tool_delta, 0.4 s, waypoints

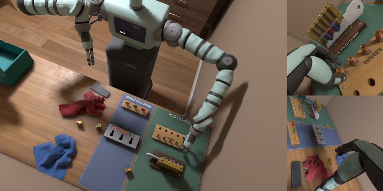R -165 671 540, 0 100 0, 22 0 -98, 81, tips 13 -10 103, 18 89 104, 3 90 105. L 331 929 188, 0 100 0, 36 0 93, 21, tips 13 -23 105, 20 -56 105, 5 -56 105. Base. Camera 975, 11 89 45, 99 -12 0

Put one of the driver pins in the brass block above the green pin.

R500500500 L500500500500500500487t500493500i500508500m500506500 B500500500
